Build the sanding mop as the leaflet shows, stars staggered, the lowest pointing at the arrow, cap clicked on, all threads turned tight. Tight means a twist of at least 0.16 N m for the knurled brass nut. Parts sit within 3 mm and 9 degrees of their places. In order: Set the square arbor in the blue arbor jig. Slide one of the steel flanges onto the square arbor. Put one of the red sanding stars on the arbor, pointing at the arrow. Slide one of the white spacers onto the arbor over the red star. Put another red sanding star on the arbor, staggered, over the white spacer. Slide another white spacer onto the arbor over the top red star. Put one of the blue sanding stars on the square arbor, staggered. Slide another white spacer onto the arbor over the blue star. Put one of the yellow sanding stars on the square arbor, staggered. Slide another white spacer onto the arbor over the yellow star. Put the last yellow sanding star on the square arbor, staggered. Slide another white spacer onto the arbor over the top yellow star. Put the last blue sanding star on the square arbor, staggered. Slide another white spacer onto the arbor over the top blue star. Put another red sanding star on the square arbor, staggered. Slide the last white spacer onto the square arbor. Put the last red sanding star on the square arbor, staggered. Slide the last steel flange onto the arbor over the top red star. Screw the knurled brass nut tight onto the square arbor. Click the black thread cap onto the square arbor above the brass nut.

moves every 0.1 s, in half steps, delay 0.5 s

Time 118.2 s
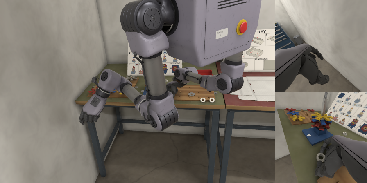C529 R526682552464591480461505592013t516526608i522564610m505543574r489540566l473537559e585619467 L424649461473594522555496583036t515488625i524418626m505457574r489460566l473462559e507619413

R499472504t501507498i500493497m500500497l500500498
R495452513500496500500t501503499i500496498m500500497r500500497l500500498
R492436527500494500500m500500497l500500498
R486418546500492500500t501504499m500500497r500501497l500501498
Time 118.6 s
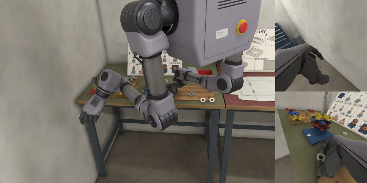C529 R526682552464591480461505592011t516527608i522563609m505543571r489540563l473537557e585619467 L424649461473594522555496583036t515488625i524418626m505457574r489460566l473462559e507619413

R483404560500488500500t501503499m500500497l500501498
R480396567499486502500t501507498i500492497r500501498l500501498
R479398567500486500500t501506498i500493498m500501498r500501498
R472396562500486500500l500501499
